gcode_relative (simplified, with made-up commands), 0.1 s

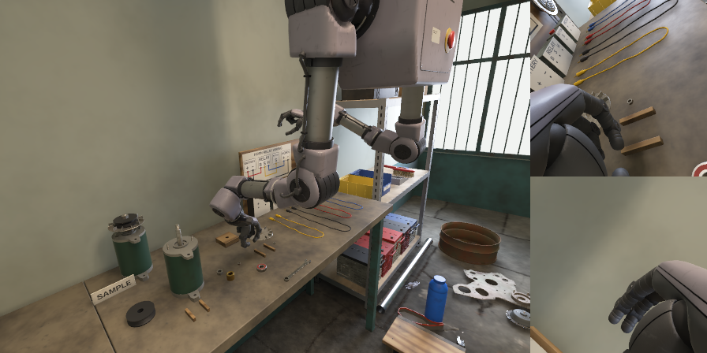R 544 -221 428, 71 29 -65, 60 24 76, 36, tips 15 22 124, 23 73 126, 5 73 125, -11 40 66, -27 38 59. L 390 144 64, 0 0 -100, -32 95 0, 8, tips 15 -30 108, 22 -63 110, 5 -44 74, -11 -40 66, -27 -38 59. Base. Camera -252 644 556, 71 -65 -29, -69 -72 -6

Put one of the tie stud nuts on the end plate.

T1 G91 G1 X0.0 Y0.0 Z0.0 A0.0 B0.0 C0.0 S36.2
T2 G91 G1 X0.0 Y0.0 Z0.0 A0.0 B0.0 C0.0 S8.3
M100 (base) 0.3 -4.3 -0.1
